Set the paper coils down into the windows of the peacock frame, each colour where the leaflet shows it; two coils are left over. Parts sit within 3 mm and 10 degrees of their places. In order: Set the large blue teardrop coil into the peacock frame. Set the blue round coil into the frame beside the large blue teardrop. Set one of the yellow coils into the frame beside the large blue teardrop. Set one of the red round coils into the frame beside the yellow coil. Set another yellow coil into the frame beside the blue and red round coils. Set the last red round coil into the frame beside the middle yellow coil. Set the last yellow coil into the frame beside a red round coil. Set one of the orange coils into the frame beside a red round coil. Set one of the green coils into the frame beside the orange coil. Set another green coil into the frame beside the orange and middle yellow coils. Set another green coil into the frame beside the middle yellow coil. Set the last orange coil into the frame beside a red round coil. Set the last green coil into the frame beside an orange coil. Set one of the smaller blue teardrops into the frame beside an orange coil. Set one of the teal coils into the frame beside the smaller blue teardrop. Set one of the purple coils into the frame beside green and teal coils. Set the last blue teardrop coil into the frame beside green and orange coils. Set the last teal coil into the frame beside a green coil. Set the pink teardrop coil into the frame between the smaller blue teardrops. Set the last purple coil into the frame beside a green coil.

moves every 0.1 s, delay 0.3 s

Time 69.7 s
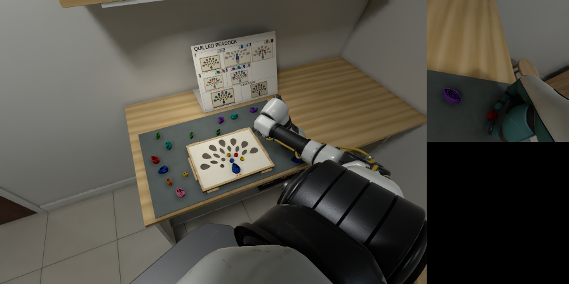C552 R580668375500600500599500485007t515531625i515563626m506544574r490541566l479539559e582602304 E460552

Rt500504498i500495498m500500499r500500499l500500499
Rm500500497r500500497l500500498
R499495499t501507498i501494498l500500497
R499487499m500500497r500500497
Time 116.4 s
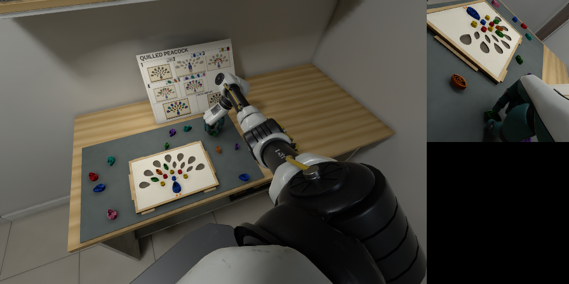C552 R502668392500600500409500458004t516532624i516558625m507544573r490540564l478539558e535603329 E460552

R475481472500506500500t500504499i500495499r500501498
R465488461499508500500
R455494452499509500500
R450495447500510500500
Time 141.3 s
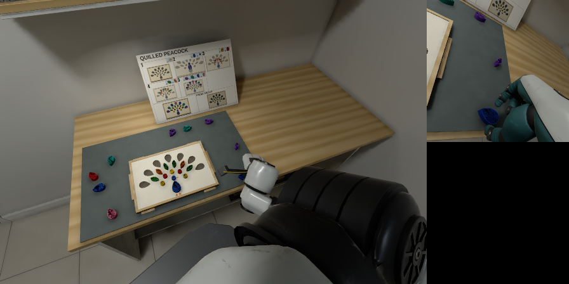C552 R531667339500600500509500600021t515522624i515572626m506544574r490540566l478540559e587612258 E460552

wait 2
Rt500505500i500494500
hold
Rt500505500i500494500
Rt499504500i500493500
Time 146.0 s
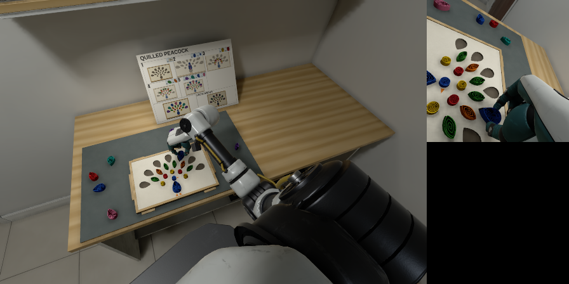C552 R468665362500600500400500508012t515527625i516564626m506544568r490541561l478541555e534627296 E460552

R500504499
hold
Rt502506499
hold
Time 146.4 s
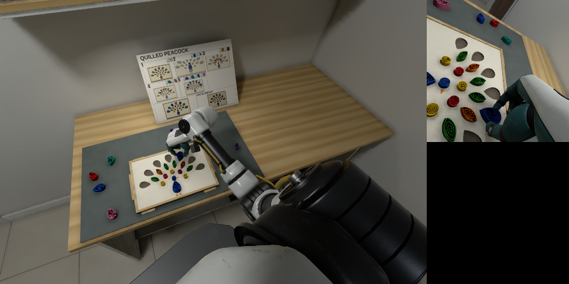C552 R468666362500600500400500508012t515527625i516564626m506544568r490541561l478541555e533628296 E460552

hold
Rt500503499i500497499
Rt499500500i500501500
Rt500498500i500502500
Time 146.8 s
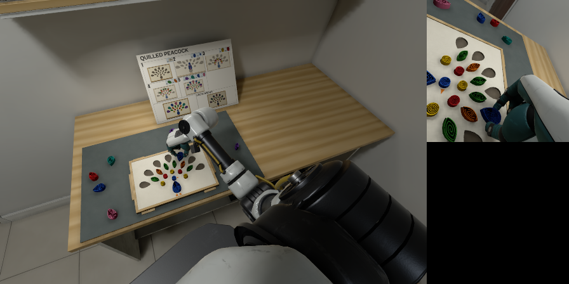C552 R468666362500600500400500508012t516527625i516563626m506544568r490541561l478541555e533628296 E460552

Rt500496500i500505500
Rt500494500i500509500m500500502r500500501l500500501
Rt499496500i499509500r500500502l500500502
Rt499501500i499508500m500500502r500499503
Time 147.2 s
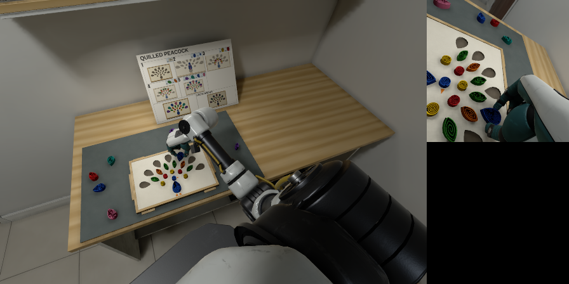C552 R468667362500600500400500508015t516524625i516564626m506544568r490541561l478541555e533628296 E460552

Rm500500502r500499503
R499496499m500500502r500500502l500500501
R499489499m500500502r500500502
R495483499i499499500m500500502
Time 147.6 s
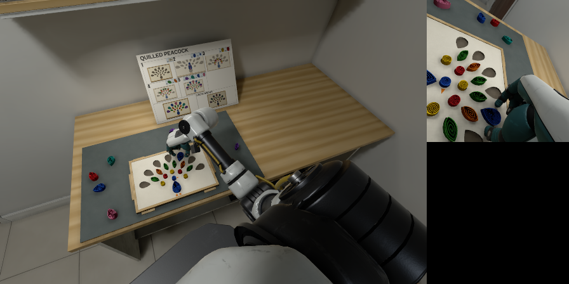C552 R468667362500600500400500508020t515522625i515572625m506544570r490540564l478541557e533628296 E460552

R487481499501498500500i500497500m500500502l501499502
R473484497502496500500
R457488495503494500500i500497500
R442491494504493500500m500500501
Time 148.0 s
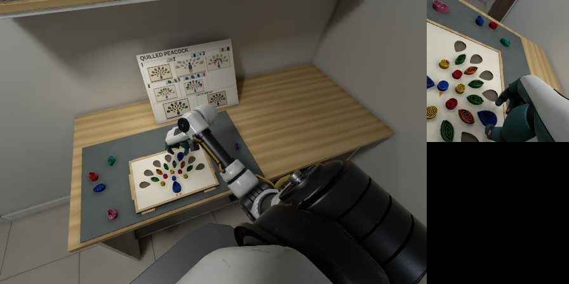C552 R466662362500600500400500507020t515523625i515573626m506544573r490540566l478540558e531627297 E460552

R432493494505492500500
R429494494506491500500
R429496494506491500500
R428497494506491501500
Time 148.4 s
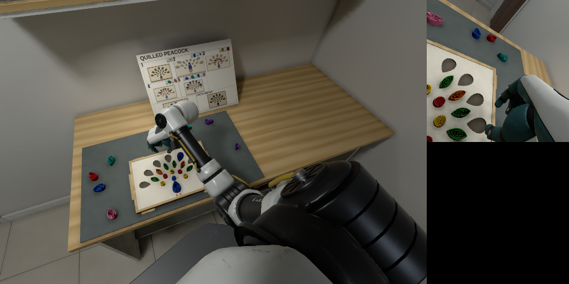C552 R445659360500600505400500498019t515523625i515570626m506543574r490540566l479540560e510625295 E460552

R431498493506491501500
R437501494505492501500
R448507495505493501500
R463513496504495501500
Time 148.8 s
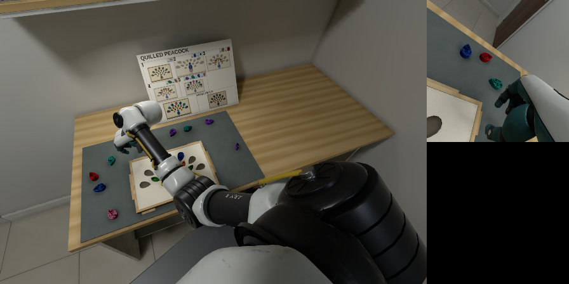C552 R418658359499599512401500485019t515523625i515570626m506543574r490540566l479540560e488614295 E460552

R476517497
R488514498501499501500
hold
hold
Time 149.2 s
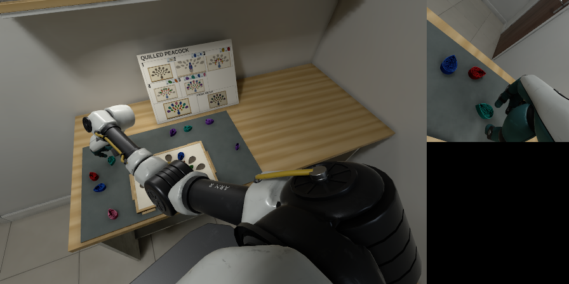C552 R401663357497599517403501478019t515523625i515570626m506543574r490540566l479540560e478603299 E460552

R501499500
hold
hold
R500499498500501500500t500498500i500502500
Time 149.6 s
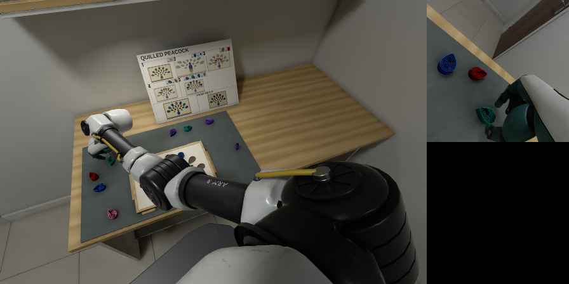C552 R400665357496599517403500477019t515523625i515570626m506543574r490540566l479540560e477601300 E460552

R500500498
R500504497500501500500
R500507498
R501508498
R500505499
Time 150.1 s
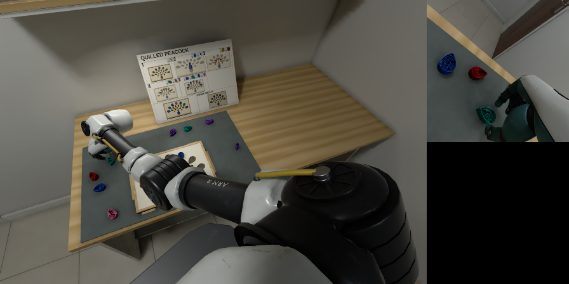C552 R400665357497599517402500478021t515522625i515572626m506544574r490540566l479540560e477601300 E460552

hold
R500499499
hold
hold
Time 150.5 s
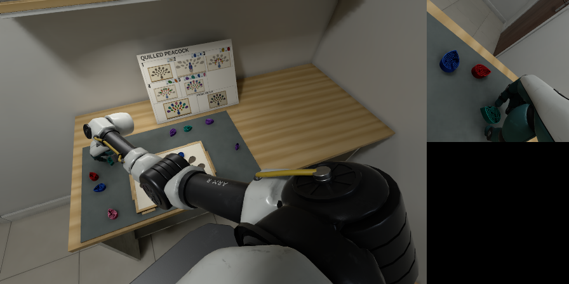C552 R400669357497599517402500479021t515521625i515572626m506544574r490540566l479540560e476601301 E460552

hold
Rt500507500i500494500
hold
Ri500494500
Rt500506500i500494500
Ri500493500
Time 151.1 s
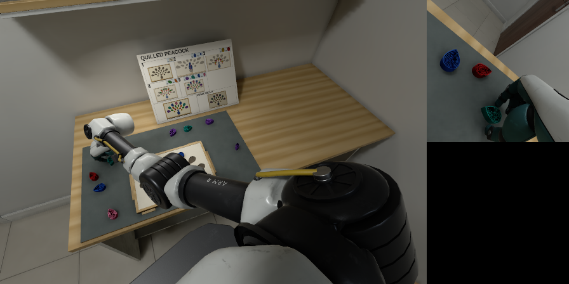C552 R400669357497599517402500479015t515526625i515568626m506544574r490540566l479540560e477601301 E460552

Rt500503499i500496499
R500497499t501504498i501495498m500500497r500500498l500500498
R500490499t501505498r500500497
R501482499m500500497l500500497
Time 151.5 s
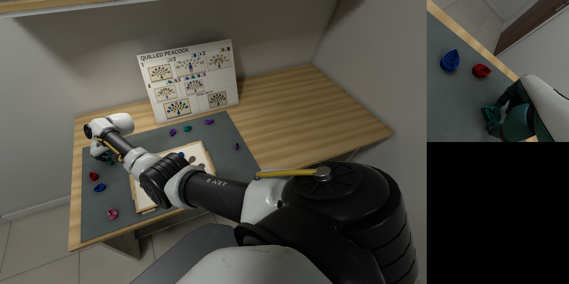C552 R400669357497599517402500479011t515528625i515565626m506544574r490540566l479540560e476601301 E460552

R508476498501502500500m500500497r500500497
R518477498501505500500
R533481498500509500500t500504499m500500498r499501498l500500498
R547487499500512500500
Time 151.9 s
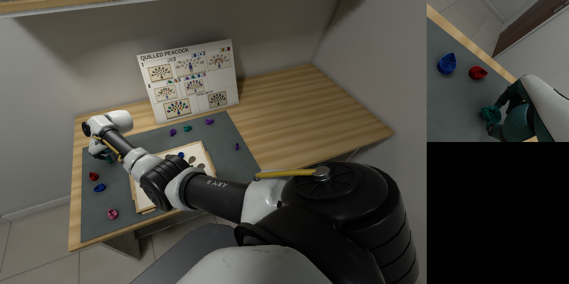C552 R401663357497598517402500479011t515528624i515565625m506544571r491540563l479540557e478603298 E460552

R559492500500515500500
R566494500500517499500
R571495500499518499500
R572495500499519499500
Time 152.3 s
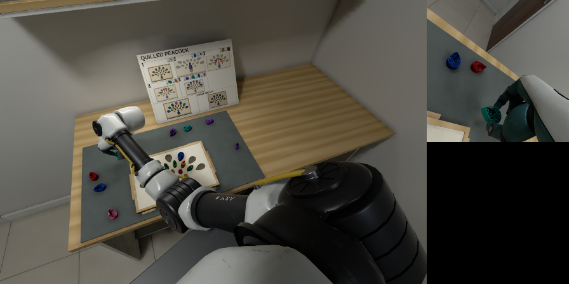C552 R415658357498598518400500492011t515528624i515565625m506544569r490541561l478540555e484613292 E460552

R572497500500519499500
R571498500500518499500
R570500500500518499500
R568501500500518500500
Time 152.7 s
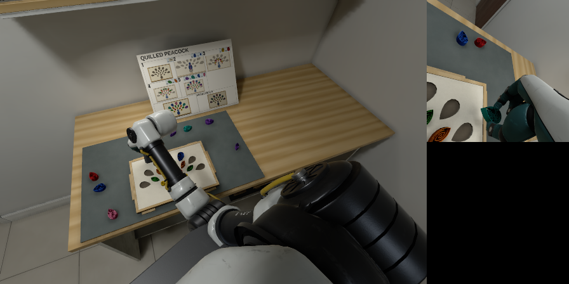C552 R445656358503598517402500519011t515528624i515565625m506544569r490541561l478540555e506628281 E460552

R557503500500515500500
R545504500500512499500
R530509500500508499500
R519515499500505499500
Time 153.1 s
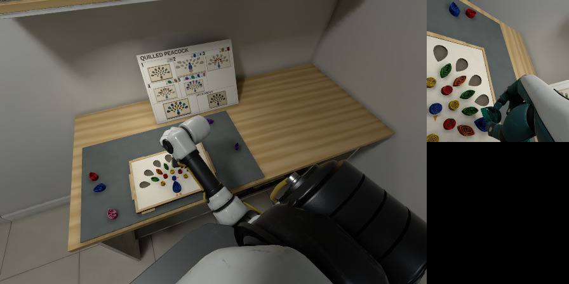C552 R471657358507598516409499542011t515528624i515565625m506544569r490541561l478540555e530633278 E460552

R508516499
R503513500
R500508500
R499503499500500500500
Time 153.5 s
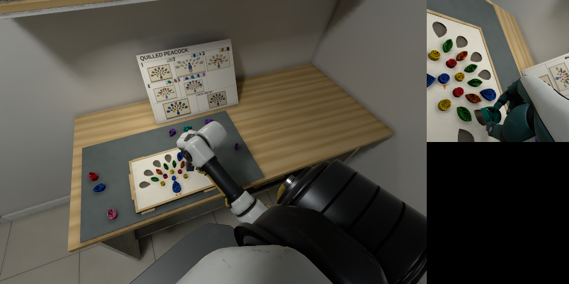C552 R480662358509598515413500549011t515528624i515565625m506544569r490541561l478540555e540632276 E460552

hold
hold
hold
R499499500
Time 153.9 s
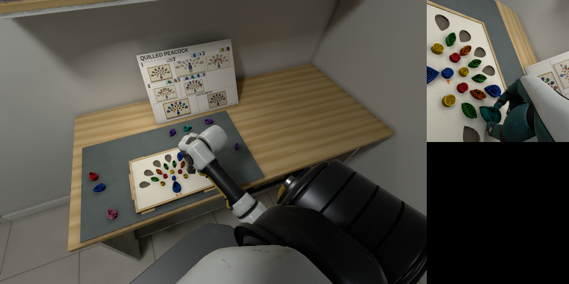C552 R481665358509598515413500549011t515528624i515565625m506544569r490541561l478540555e541632276 E460552

R498500501
R497501501
R497501500
R499501500
R500502499
R500503499
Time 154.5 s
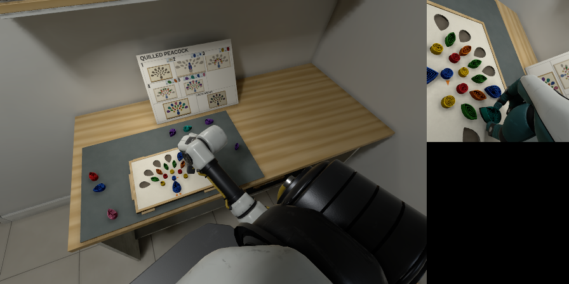C552 R480665358509598515413500549011t515528624i515565625m506544569r490541561l478540555e540632276 E460552

hold
hold
hold
hold
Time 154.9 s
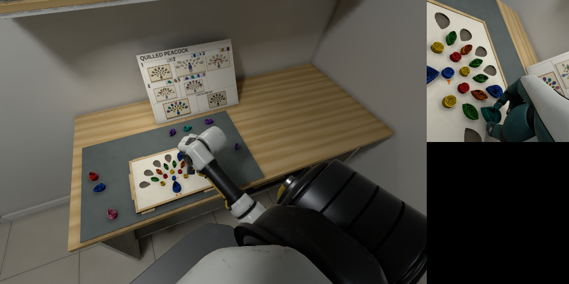C552 R480667358509598515413500549011t515528624i515565625m506544569r490541561l478540555e540633276 E460552

hold
R499500500
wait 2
Rt501504499i500498499
Rt500501500i500499500
Rt500499500i500501500
Rt500497500i500503500
